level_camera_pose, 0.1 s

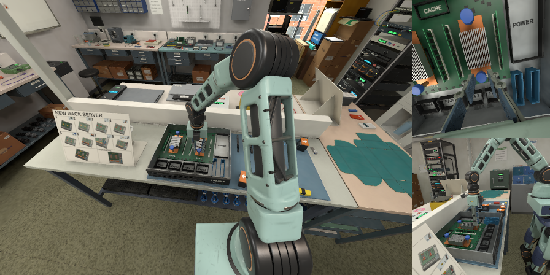R -42 613 484, 1 100 0, 100 -1 -7, 31. Base. Head -1 47. Camera 697, 0 73 68, 100 0 0
R490653371501600500600499493031 B500500500 E500500

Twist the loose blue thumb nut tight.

R490653371500600500593500537031
